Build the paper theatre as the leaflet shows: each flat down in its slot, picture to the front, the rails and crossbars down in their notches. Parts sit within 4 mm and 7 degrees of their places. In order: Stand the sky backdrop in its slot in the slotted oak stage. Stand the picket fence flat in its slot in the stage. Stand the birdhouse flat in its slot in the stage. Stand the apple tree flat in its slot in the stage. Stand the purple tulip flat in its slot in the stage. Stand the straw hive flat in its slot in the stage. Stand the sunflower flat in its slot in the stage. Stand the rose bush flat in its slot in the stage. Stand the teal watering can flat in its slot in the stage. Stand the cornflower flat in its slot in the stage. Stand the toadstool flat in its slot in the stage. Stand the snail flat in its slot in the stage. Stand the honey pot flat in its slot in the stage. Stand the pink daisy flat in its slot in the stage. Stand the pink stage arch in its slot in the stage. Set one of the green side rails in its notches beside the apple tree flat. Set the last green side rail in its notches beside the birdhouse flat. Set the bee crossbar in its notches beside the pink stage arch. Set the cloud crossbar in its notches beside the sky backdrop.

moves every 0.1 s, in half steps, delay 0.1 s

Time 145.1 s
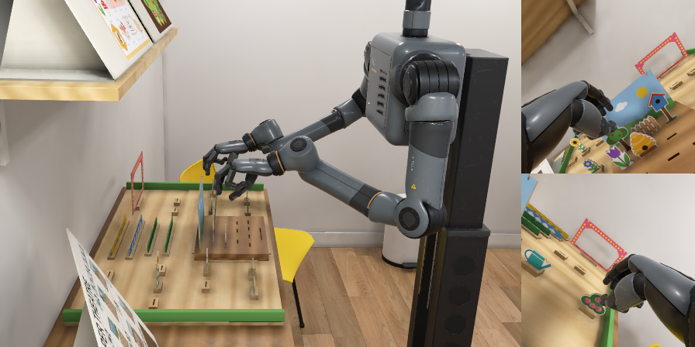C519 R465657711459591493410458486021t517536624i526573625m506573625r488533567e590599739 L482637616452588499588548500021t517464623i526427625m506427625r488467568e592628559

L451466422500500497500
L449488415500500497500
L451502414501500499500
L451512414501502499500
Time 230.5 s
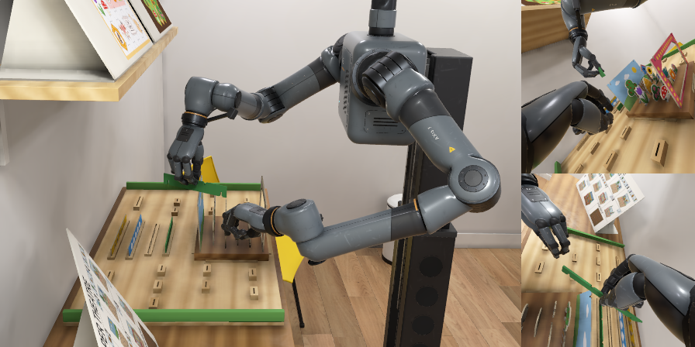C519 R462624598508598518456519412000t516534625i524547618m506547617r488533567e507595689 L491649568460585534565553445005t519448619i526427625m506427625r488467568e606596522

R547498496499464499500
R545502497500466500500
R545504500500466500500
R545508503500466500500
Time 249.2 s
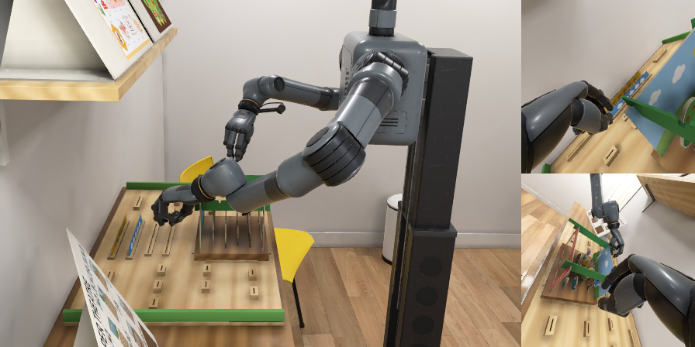C519 R485629670483597485464479409016t517529624i525562625m506562625r488533567e579599739 L448651592478596515591526469005t519448619i526427625m506427625r488467568e533580510

R508538548479524507500 L418516556493480484500
R508544545480524508500 L418520559493480484500e414512589
R507546544480524508500 L419524561494482483500
R506544542480522506500 L422524561496482484500
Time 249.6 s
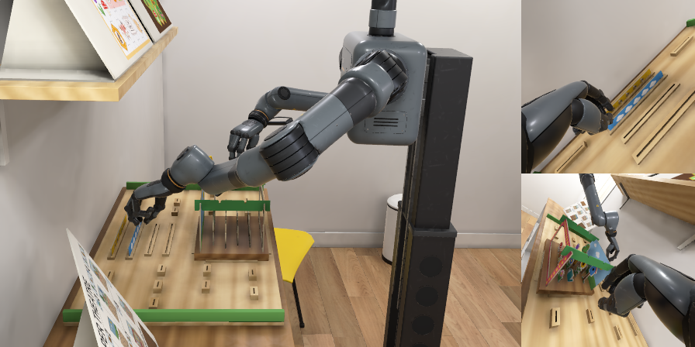C519 R487637680473592473450462422016t517529624i525562625m506562625r488533567e596601733 L430655603488599507597513481005t519448619i526427625m506427625r488467568e514584527

R506544540480522506500 L428526561494482486500
R504538533483520506500 L439526555494482489500
R504528527486516506500 L450524547496486490500
R503516517492510503500 L463520537499490493500
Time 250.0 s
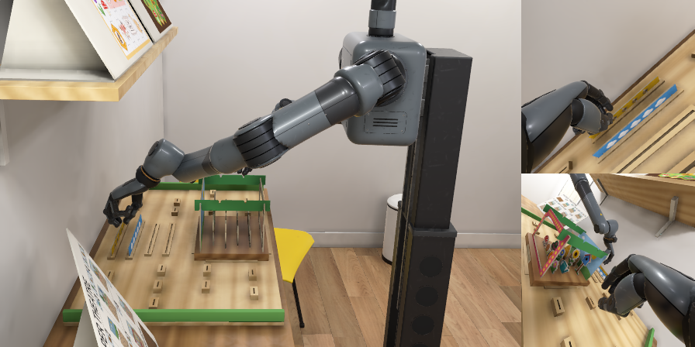C519 R487646688464586465441449437016t517529624i525562625m506562625r488533567e605604725 L415661615500600502600501494005t519448619i526427625m506427625r488467568e501586550

L475514525499492496500
L484510516
L494504506500498500500
hold
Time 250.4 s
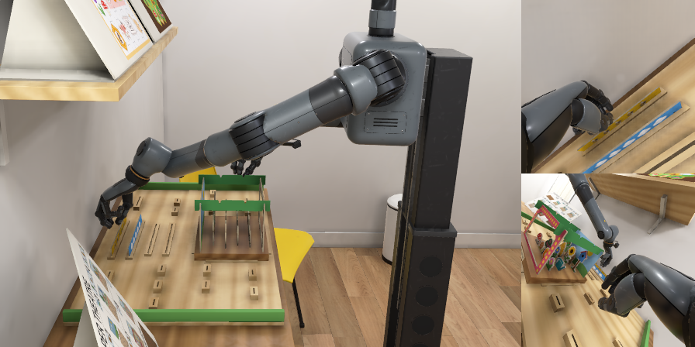C519 R487648690461584463439446442016t517529624i525562625m506562625r488533567e607605722 L409664621504600500600496500005t519448619i526427625m506427625r488467568e499587565

L501500501
hold
hold
hold
R500500500 Lt498512504i499507500m500507500
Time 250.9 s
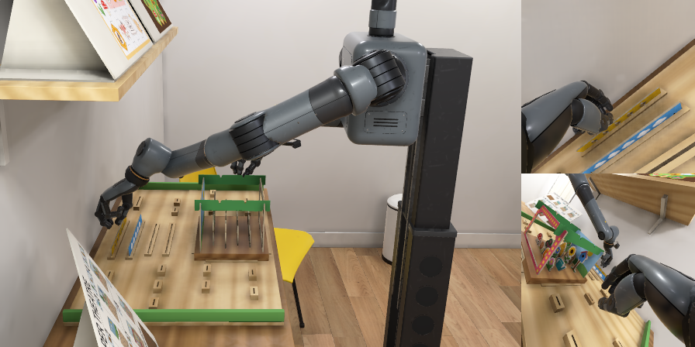C519 R487648690461584463439446442016t517529624i525562625m506562625r488533567e607605722 L409664621504600500600496500005t519448619i526427625m506427625r488467568e499587566

Lt498517504i499505501m500506501
Lt499516503i499506500m500507500
Lt499513502i499507500m500507500
hold
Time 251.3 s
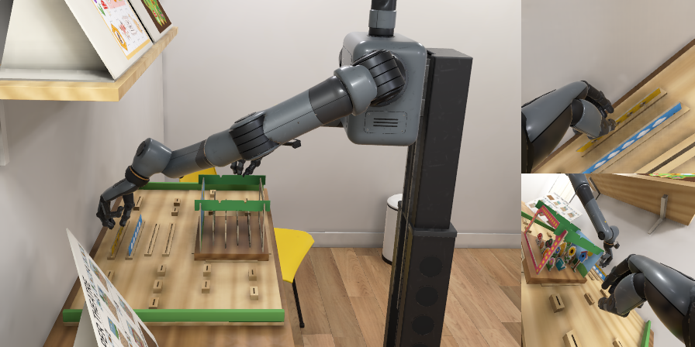C519 R487648690461584463439446442016t517529624i525562625m506562625r488533567e606605722 L409664621504600500600496500013t518463623i525432625m506433625r488467568e499587566

hold
hold
hold
hold
L496508499
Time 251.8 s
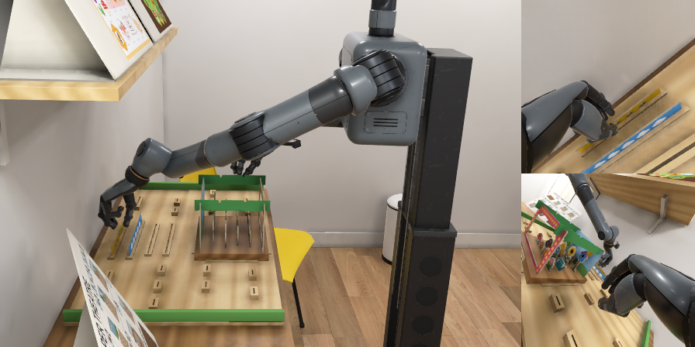C519 R487648690461584463439446442016t517529624i525562625m506562625r488533567e606605722 L409664621504600500600496500015t517470624i525438625m506439625r488467568e499587566

L493518499
L494522500
L499522499
L500520500
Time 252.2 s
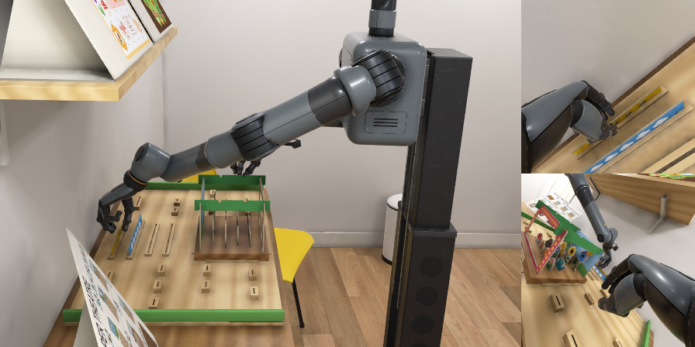C519 R487648690461584463439446442016t517529624i525562625m506562625r488533567e607605722 L408668621504600500600496500015t517470624i525438625m506439625r488467568e499588569

L499518499
hold
hold
hold
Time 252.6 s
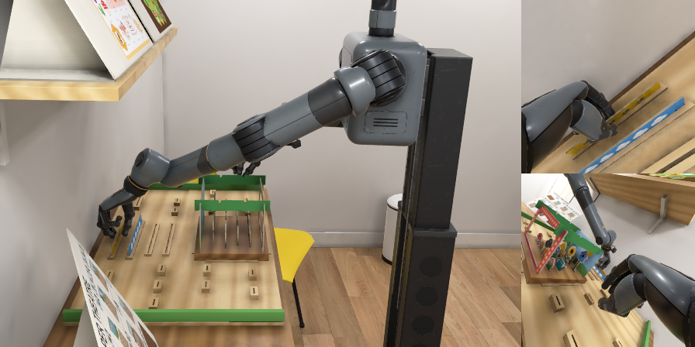C519 R487648690461584463439446442016t517529624i525562625m506562625r488533567e607605722 L408671621504600500600496500015t517470624i525438625m506439625r488467568e500590572

hold
L501500499t500492500i499505500m500506500
Lt501487499i499512496m500511495
Lt501489498i499512496m500511494
Lm500511494
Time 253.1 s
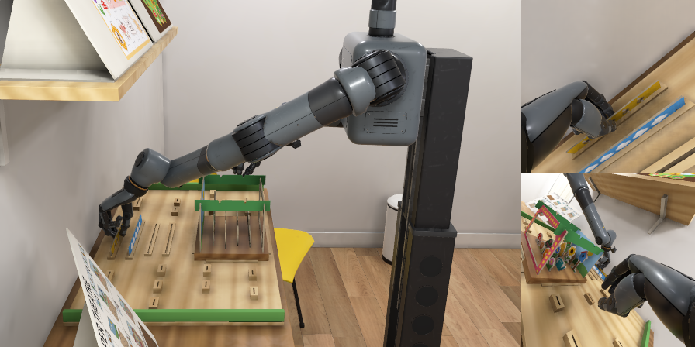C519 R487648690461584463439446442016t517529624i525562625m506562625r488533567e606605722 L408671621504600500600496500000t517463624i524446623m506447622r488467568e500590571

Lt501490497i499511495m500510494
Lt502485495i499511495m500510493
Lt503479492m500510493
Lt503475490m500510493
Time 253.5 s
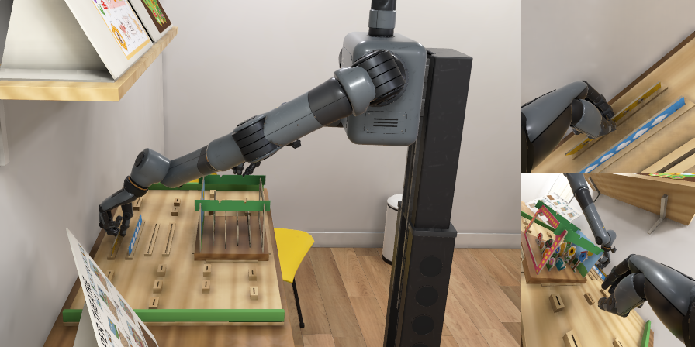C519 R487648690461584463439446442016t517529624i525562625m506562625r488533567e606605722 L408671621504600500600496500000t517464624i524449622m506450620r488467568e500590571

Lt503474490
Lt503474489
hold
hold
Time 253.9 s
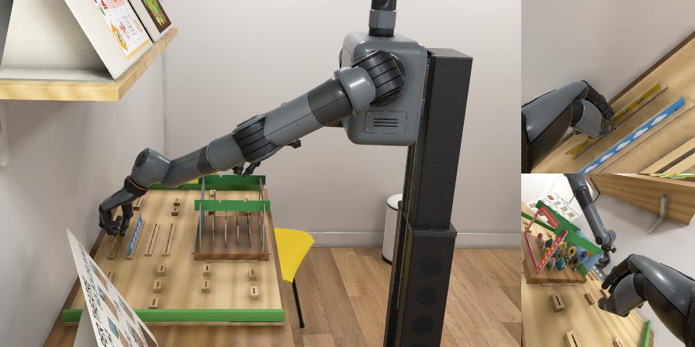C519 R487648690461584463439446442016t517529624i525562625m506562625r488533567e606605722 L408671621504600500600496500000t517463624i524449622m506450620r488467568e500590571

L500498500
L500494500
L503474500
L508452500e489476460
L527436499e490470436
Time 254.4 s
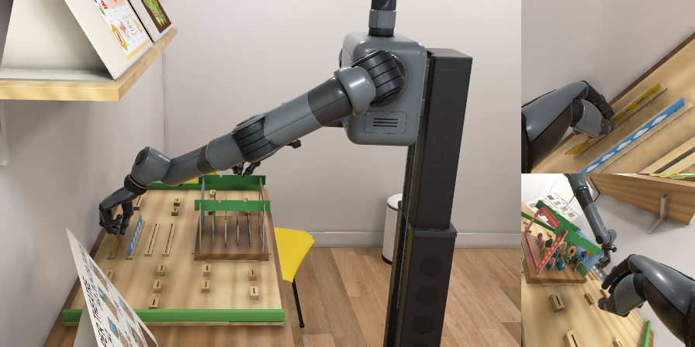C519 R487648690461584463439446442016t517529624i525562625m506562625r488533567e606605722 L408669621504600500600496500000t517463624i524448623m506450620r488467568e500589569

L548428497e496468422
L565428497500500497500e504474422
L575430499500500494500e509476429
L581436502e511478438
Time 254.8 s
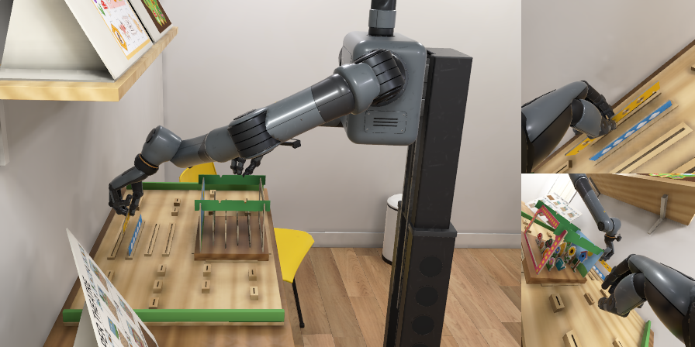C519 R487648690461584463439446442016t517529624i525562625m506562625r488533567e606605722 L417654621504600500600496500000t517463624i524448623m506450620r488467568e499583554

L582436503500500494500
L583440502500500494500
L585442503500500494500
L589444504500500494500e511480466
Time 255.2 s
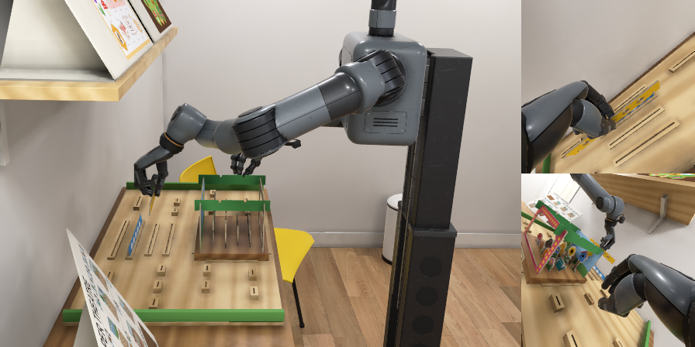C519 R487648690461584463439446442016t517529624i525562625m506562625r488533567e606605722 L435640621506600501600494501000t517463624i524448623m506450620r488467568e502578541

L589448504499500493500e509480472
L592454507e509486477
L593462511500500494500e507492484
L596474514500500494500
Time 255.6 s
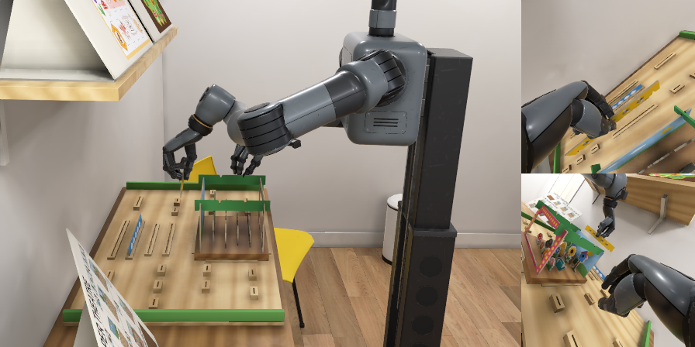C519 R487648690461584463439446442016t517529624i525562625m506562625r488533567e606605722 L454628621508600501600492501000t517463624i524448623m506450620r488467568e505575534

L600488516499500493500
L599502517
L593514514e504520507
L581520510500500497500e504518507
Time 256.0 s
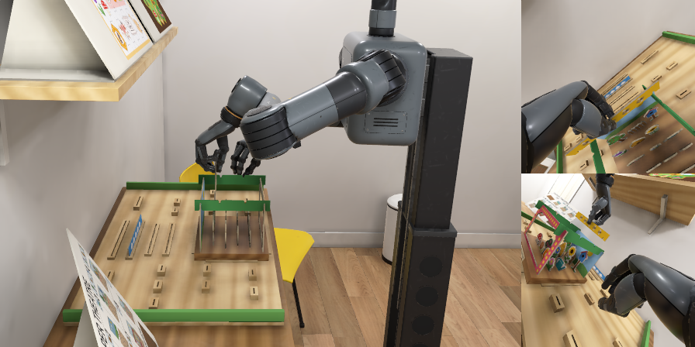C519 R487648690461584463439446442016t517529624i525562625m506562625r488533567e606605722 L475625624511599501599489501000t517463624i524448623m506450620r488467568e506577533

L564518507
L548514506
L534510503
L517506503
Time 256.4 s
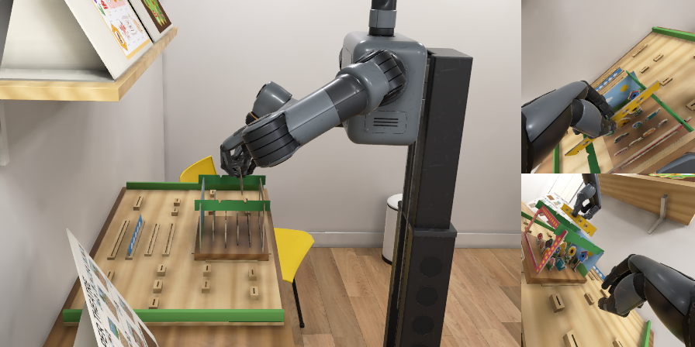C519 R487648690461584463439446442016t517529624i525562625m506562625r488533567e606605722 L490628626512599501599488501000t517463624i524448623m506450620r488467568e507581534

hold
L500500500
hold
hold
L499504499501502499500
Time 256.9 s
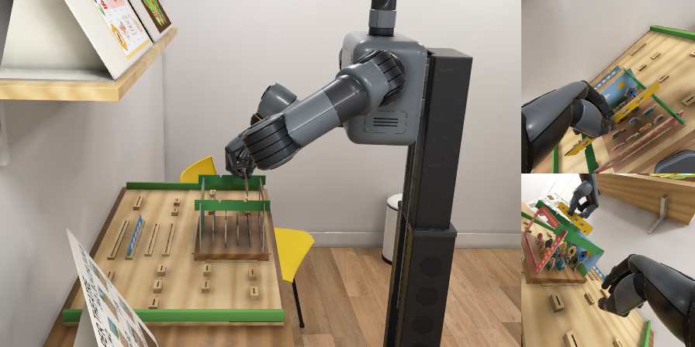C519 R487648690461584463439446442016t517529624i525562625m506562625r488533567e606605722 L492629626512599501599488501000t517463624i524448623m506450620r488467568e507582534

L499508499501504499500
L499510499503504500500
L499512499
L499512499
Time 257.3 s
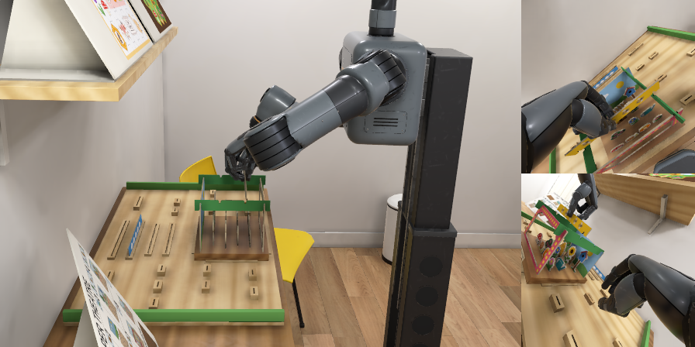C519 R487648690461584463439446442016t517529624i525562625m506562625r488533567e606605722 L492631626513599502599487498000t517463624i524448623m506450620r488467568e508582533

L500512500500502500500
L500510500
L500510500
L500510500
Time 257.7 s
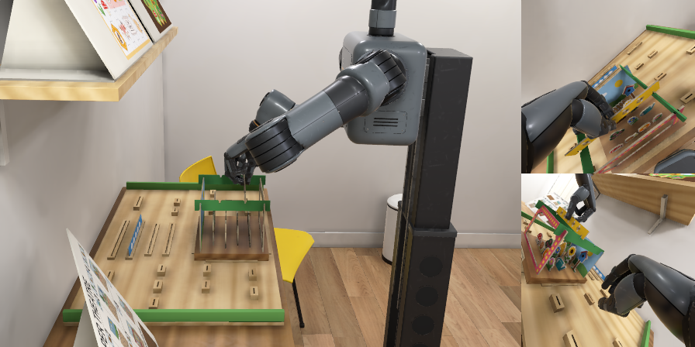C519 R487648690461584463439446442016t517529624i525562625m506562625r488533567e606605722 L492633626513599502599487497000t517463624i524448623m506450620r488467568e509583532

L500510500
L500510500
L500510500
L500508500
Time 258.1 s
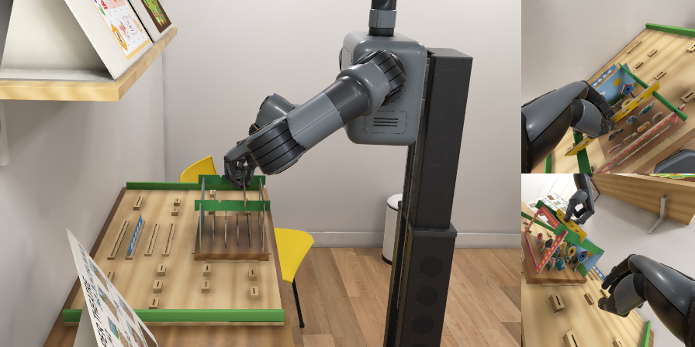C519 R487648690461584463439446442016t517529624i525562625m506562625r488533567e606605722 L492635626513599502599487497000t517463624i524448623m506450620r488467568e509584532

L501506499
L501504499
hold
hold
Lt501511499i501495500m500491503
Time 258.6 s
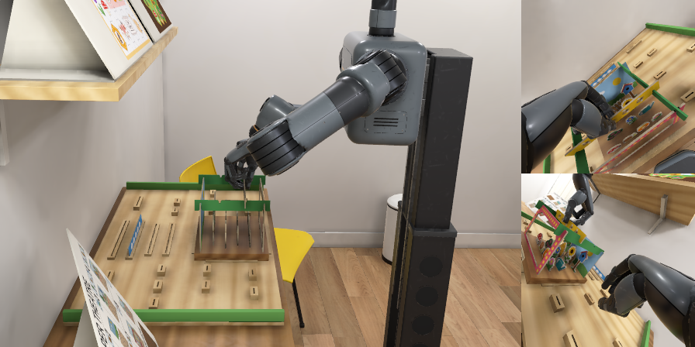C519 R487648690461584463439446442016t517529624i525562625m506562625r488533567e606605722 L492636626512599502599488497000t517463624i524448623m506450620r488467568e510584532

Lt502509499
Lt503511499i501495500m500490504
Lt500508501i501492502m500491503
Lt498501501i500494502m500496502
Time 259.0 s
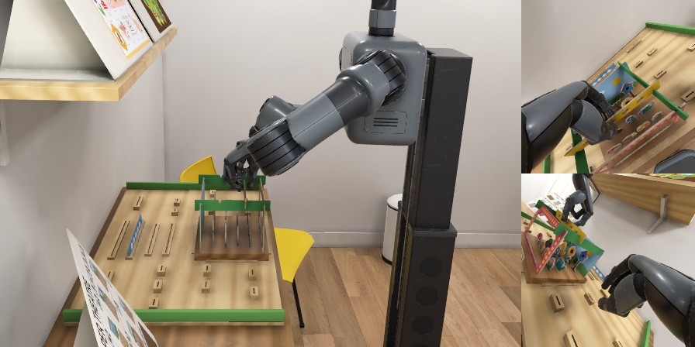C519 R487648690461584463439446442016t517529624i525562625m506562625r488533567e606605722 L492637626513599502599487497012t519471623i524444622m506441623r488467568e510584532

Lt498498501i500497502m500499501
Lt499496500m500502500
hold
hold
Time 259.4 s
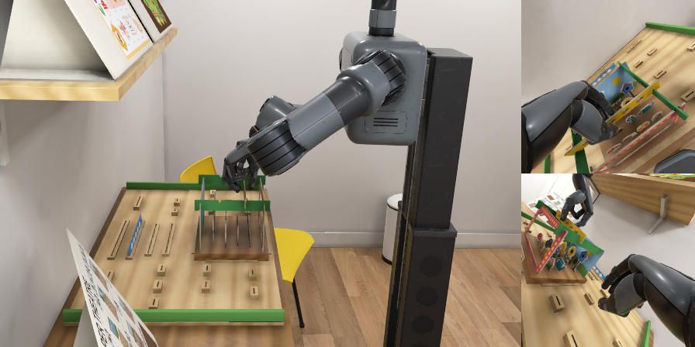C519 R487648690461584463439446442016t517529624i525562625m506562625r488533567e606605722 L492637626513599502599487497017t517471623i525438625m506438625r488467568e510584532

hold
Le514524500
Le531552503
Le540564506
Le544564510
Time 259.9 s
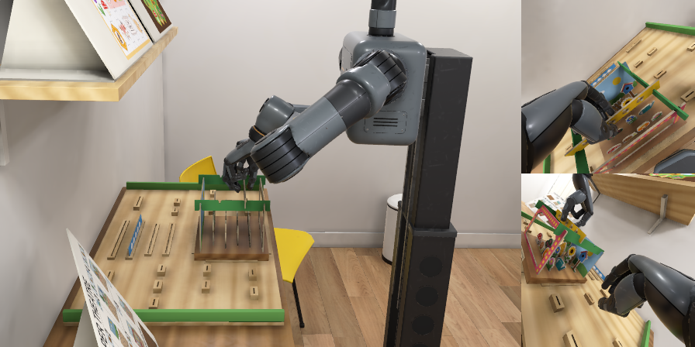C519 R487648690461584463439446442016t517529624i525562625m506562625r488533567e606605722 L492636626513599502599487497016t517471623i525439625m506439625r488467568e513590532

Le548564514
Le549562518
Le549558521
R490500490501502499500 L501486501500502503500e535540516
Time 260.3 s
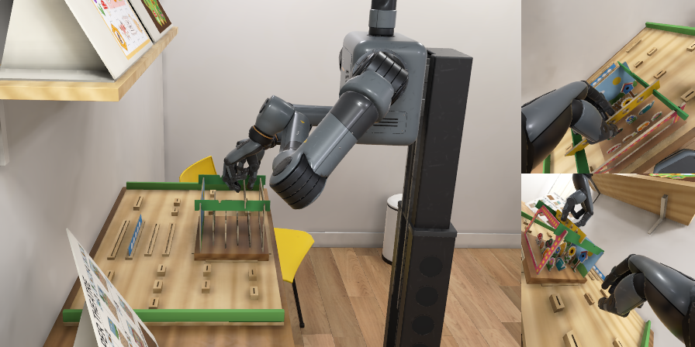C519 R487648690461584463439446442016t517529624i525562625m506562625r488533567e606605722 L492636626513599502599487498016t517471623i525439625m506439625r488467568e523603535

R473500476503506494500 L501464501501506507500
R453504459506510489500e460520506 L486446494504510513500
R436506448507514484500e443540489 L460442483504514516500
R425508439507518484500e432556466 L438454469506516517500
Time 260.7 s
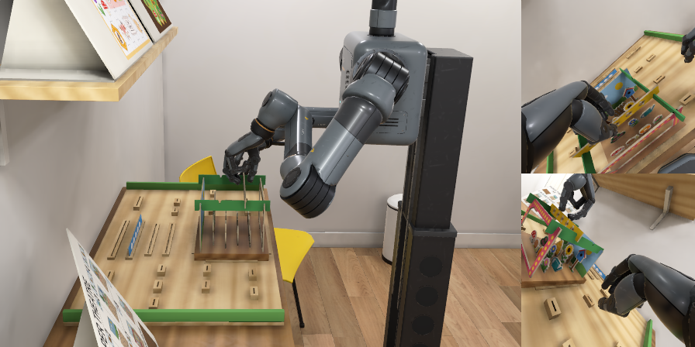C519 R482648686464587466434451443016t517529624i525562625m506562625r488533567e602607723 L491630625508600503599492493016t517471623i525439625m506439625r488467568e527607536

R419512439510518484500e424564443 L422476456507516518500
R418514438510518484500 L421496443507516518500
R418512438509518483500 L428510431506516520500
R419510436509518483500 L446520421507516521500
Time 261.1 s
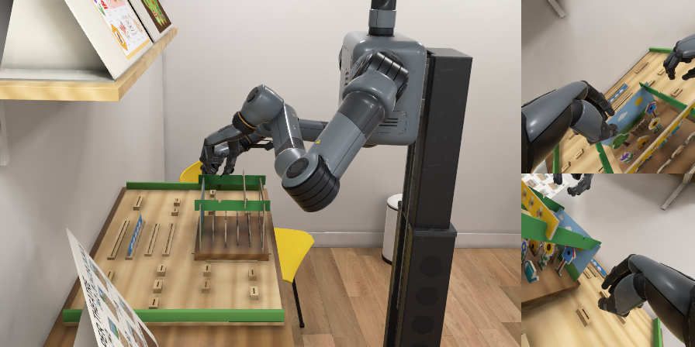C519 R465651674471593476422463450016t517529624i525562625m506562625r488533567e585620713 L475623617495600507598506481015t517471623i525439625m506439625r488467568e529598524

R421510435509520483500 L466530412507516521500
R424506429510520484500 L493536405507516518500
R428504425511518483500e402506439 L518540405507516518500
R432502421510518482500e395490469 L538542411507516521500
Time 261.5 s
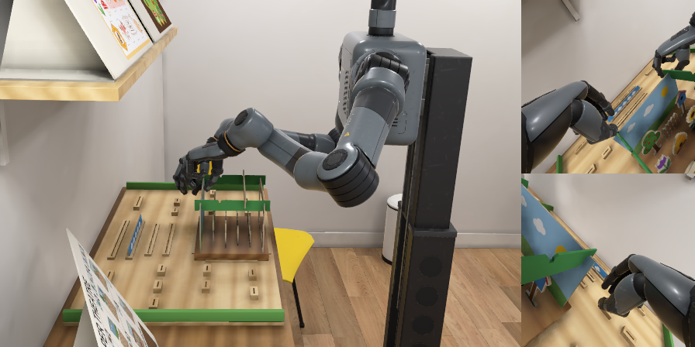C519 R448653660481597484412476460016t517529624i525562625m506562625r488533567e564627698 L466629599482598513593521470015t517471623i525439625m506439625r488467568e546588508

R436504422509518483500e391474487 L551542418506518520500
R438508424509518483500e394466479 L559542427507518518500
R438512421509518483500e394458467 L567542431507518518500
R444518418509518483500e395450466 L571544432506516517500
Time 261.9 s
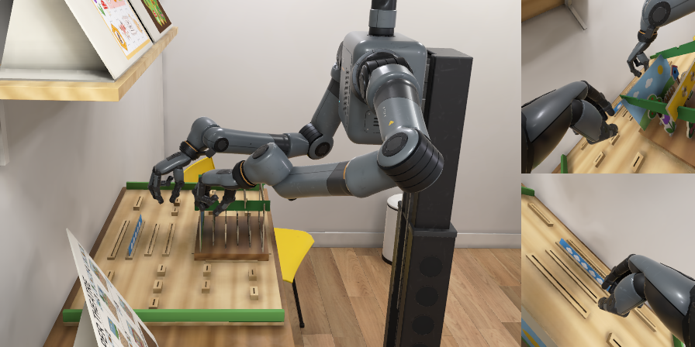C519 R434654643493599493405491471016t517529624i525562625m506562625r488533567e541622692 L475637581470593521584536460015t517471623i525439625m506439625r488467568e572578501

R449524424509518486500e400440465 L571542432506514517500
R456526436507516487500e415438460 L564536439507512516500
R463524449506512489500e431442456 L554530452504510513500
R472522463503510492500e452454455 L541524465504508510500
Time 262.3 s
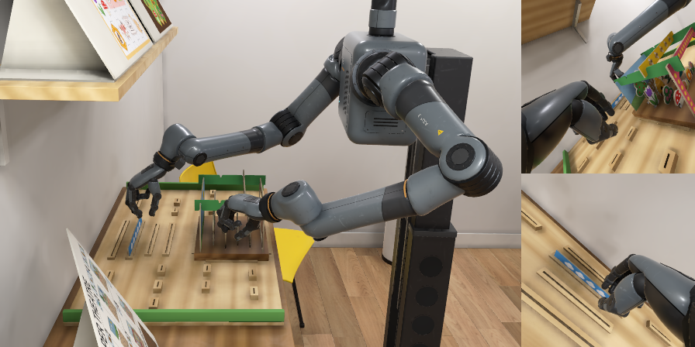C519 R423658627504600499402504483016t517529624i525562625m506562625r488533567e519610684 L490645567461588529573548452015t517471623i525439625m506439625r488467568e600583510

R479518473501508493500e472468458 L528518475503506508500
R487512484 L517510486
hold
R500500500500500500500
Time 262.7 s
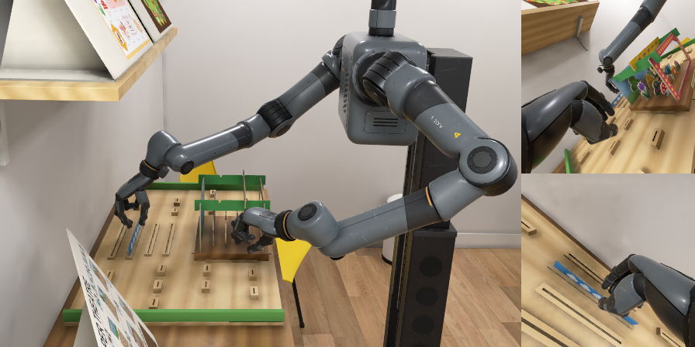C519 R418662620510600501401510489016t517529624i525562625m506562625r488533567e512602675 L496649561457584532568554450015t517471623i525439625m506439625r488467568e609585516

hold
L500500500
hold
hold
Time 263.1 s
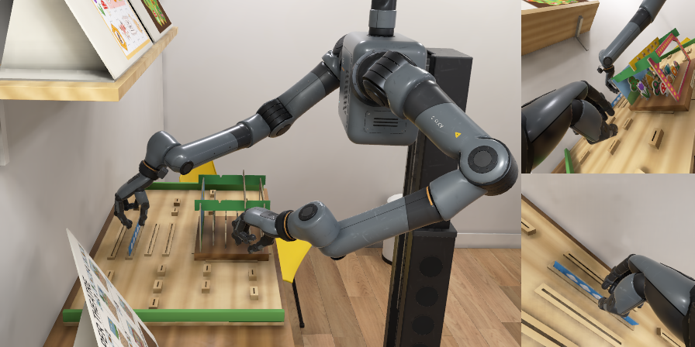C519 R418662621510600501401510489016t517529624i525562625m506562625r488533567e512602675 L496649561457585532568553450015t517471623i525439625m506439625r488467568e609585516

R500500497 L499500499
hold
L500500500
hold
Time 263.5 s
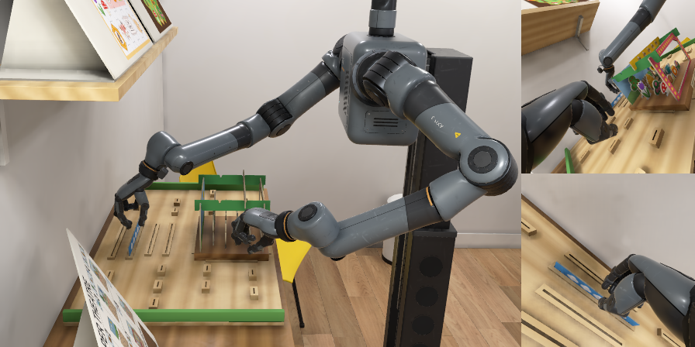C519 R418662620510600501401510489016t517529624i525562625m506562625r488533567e511602675 L496649561457585532568553450015t517471623i525439625m506439625r488467568e609585516

hold
R499510501
R499520501
R500524500
R500524500
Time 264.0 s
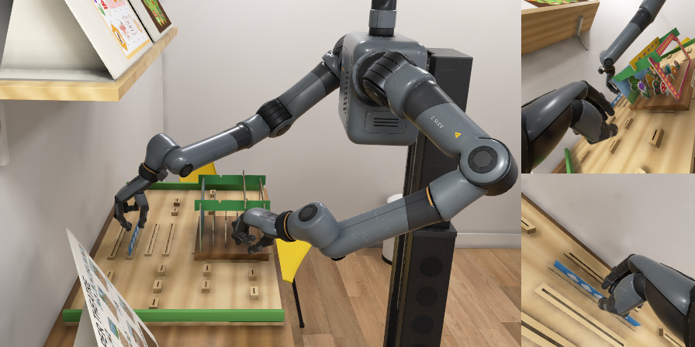C519 R418664620510600501401510489016t517529624i525562625m506562625r488533567e511602674 L496649561457585532568553450015t517471623i525439625m506439625r488467568e609585516

R500520500
R500516500
hold
hold
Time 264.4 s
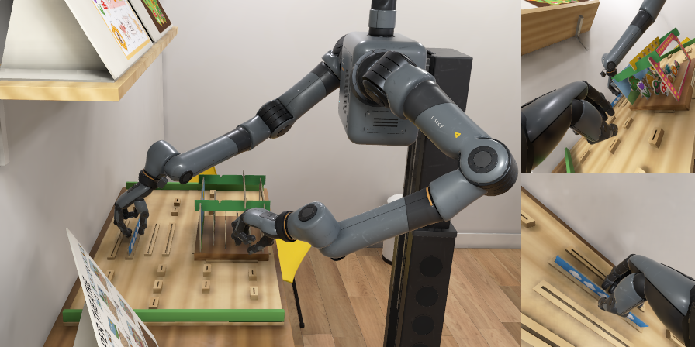C519 R418669620510600501401510489016t517529624i525562625m506562625r488533567e512602672 L496649561457585532568553450015t517471623i525439625m506439625r488467568e609585516

hold
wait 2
Rt500508500i499495500m500493500
Rt500513499i499488496m500489495
Ri499488496m500489494
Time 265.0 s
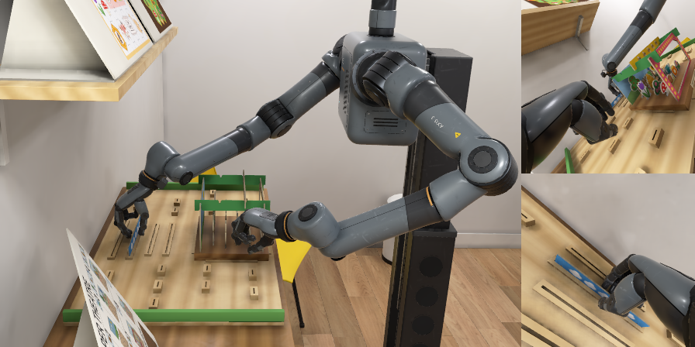C519 R418669620510600501401510489013t517531624i525561625m506560625r488533567e512602672 L496649561457585532568553450015t517471623i525439625m506439625r488467568e609585516

Ri499492497m500489494
Rt501510497i499489495m500490494
Rt502516494i499489495m500490493
Rt503519493m500490493
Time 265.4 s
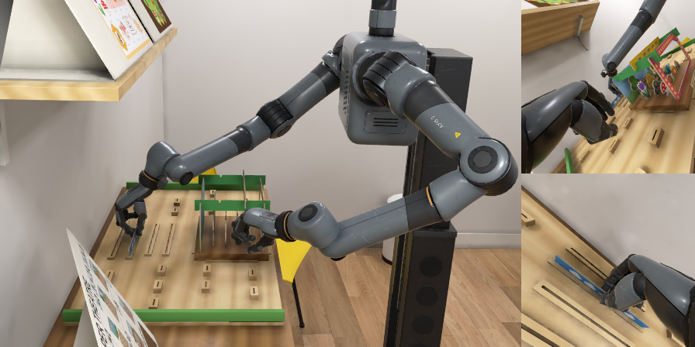C519 R418669620510600501401510489000t517536624i524551622m506550620r488533567e512602672 L496649561457585532568553450015t517471623i525439625m506439625r488467568e609585516

Rt503523491m500490493
Rt504526489
Rt504527488
hold
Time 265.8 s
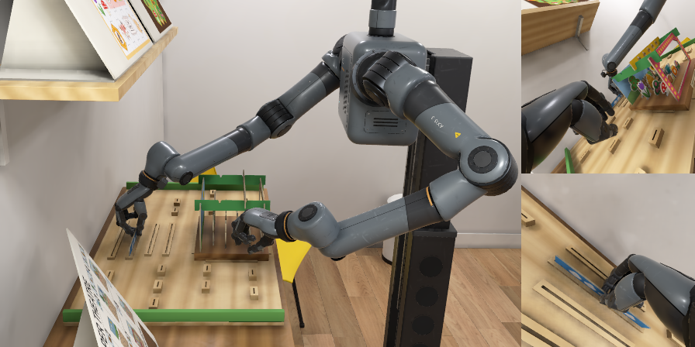C519 R418669620510600501401510489000t517536624i524550622m506549619r488533567e512602672 L496649561457585532568553450015t517471623i525439625m506439625r488467568e609585516

hold
R500500500499502501500
R501494501499502504500
R503476500500500503500
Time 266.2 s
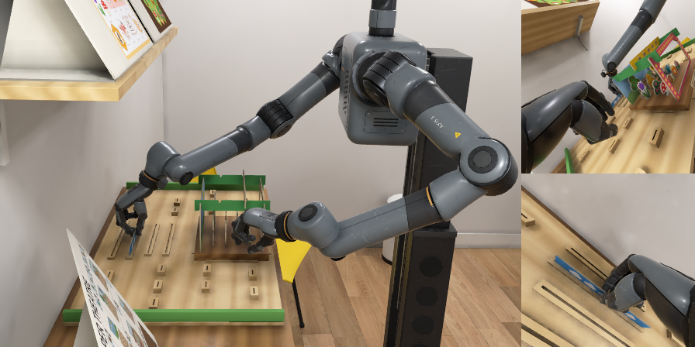C519 R418669620509600500401509489000t517537624i524551622m506550619r488533567e512602672 L496649561457585532568553450015t517471623i525439625m506439625r488467568e609585516

R507456501
R521438501
R537426506e501506561
R554422506e504504566
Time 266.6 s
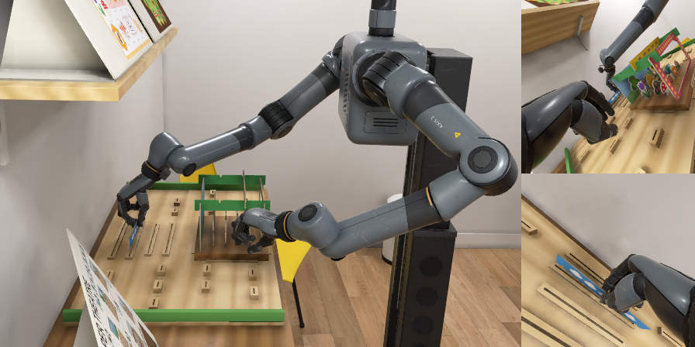C519 R420661620508600500401508489000t517537624i524551622m506550619r488533567e513604677 L496649561457585532568553450015t517471623i525439625m506439625r488467568e609585516

R569428507501500496500
R574430506
R574432506
R575434504
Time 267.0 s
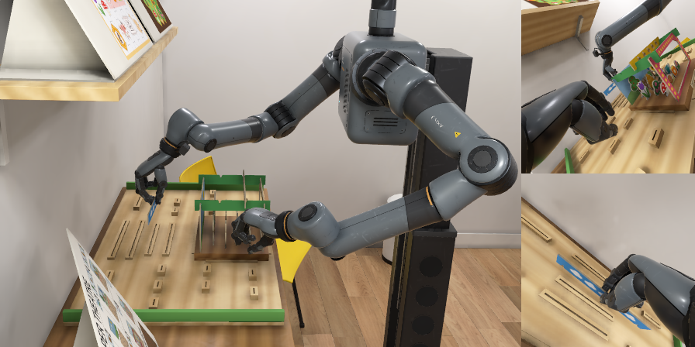C519 R433644622508600500401508489000t517537624i524551622m506550619r488533567e517607690 L496649561457585532568553450015t517471623i525439625m506439625r488467568e609585516

R575434504501500496500
R578436504500500494500
R581444504e514508517
R585464503
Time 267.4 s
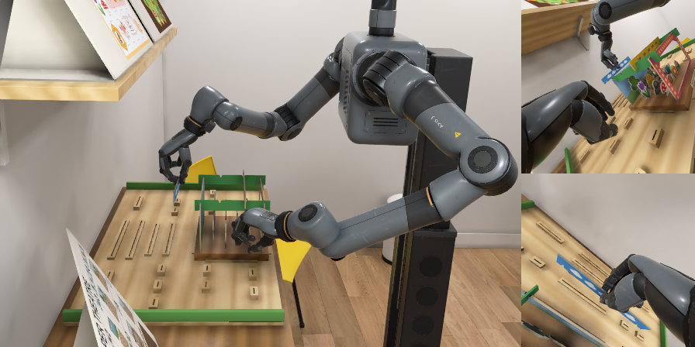C519 R450630623509600500401509489000t517537624i524551622m506550619r488533567e521610695 L496649561457585532568553450015t517471623i525439625m506439625r488467568e609585516

R585484503501498496500
R576500503
R564508501
R547512501
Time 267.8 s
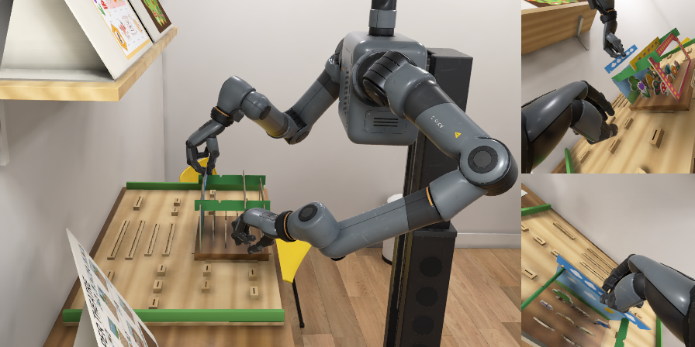C519 R468626624511599500401511489000t517537624i524551622m506550619r488533567e528614699 L496649561457585532568553450015t517471623i525439625m506439625r488467568e609585516

R533510501501500499500
R517506500
hold
R500500500
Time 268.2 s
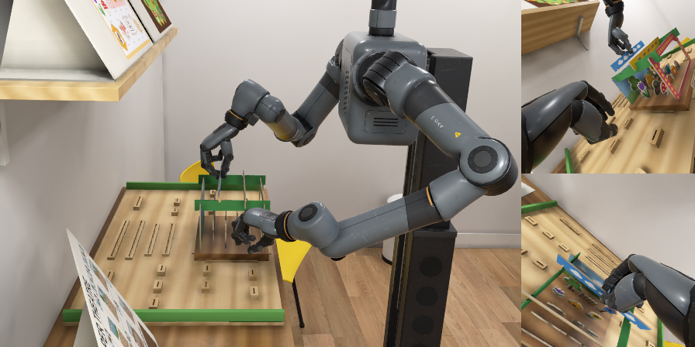C519 R475628624511599501401511489000t517537624i524551622m506550619r488533567e532616700 L496649561457585532568553450015t517471623i525439625m506439625r488467568e609585516

hold
R500500500
R500504500499498501500
R500508500497496503500
R500510503497496503500
